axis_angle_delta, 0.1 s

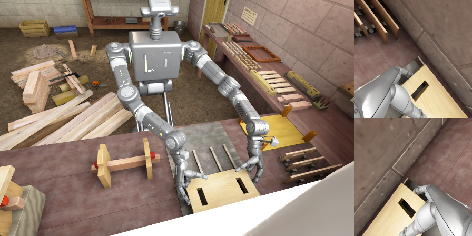R 771 51 94, 49 71 -51, 48 -71 -52, 96, tips 16 -12 123, 24 109 123, 6 111 124, -10 40 66, -22 39 59. L 770 282 98, 42 -71 -56, -42 -70 58, 96, tips 15 12 123, 23 -105 124, 5 -106 125, -10 -40 66, -21 -40 59. Base. Camera 983 -146 792, -64 22 -73, 24 97 8

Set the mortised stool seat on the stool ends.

right position: -1.8 -0.3 3.3; rotation: 0.63 -0.23 0.74 3.2; gripper: 9.2; thumb: 0.0 0.0 0.0; index: 0.0 -1.6 0.5; middle: 0.0 -2.1 0.3; ring: 0.0 0.1 -0.1; little: 0.0 0.0 0.0
left position: -1.2 -4.1 3.4; rotation: -0.67 -0.17 -0.72 3.0; gripper: 8.8; thumb: 0.0 0.0 0.0; index: 0.0 1.6 0.4; middle: 0.1 2.0 0.1; little: -0.1 0.0 0.0
base: 0.0 0.0 0.0
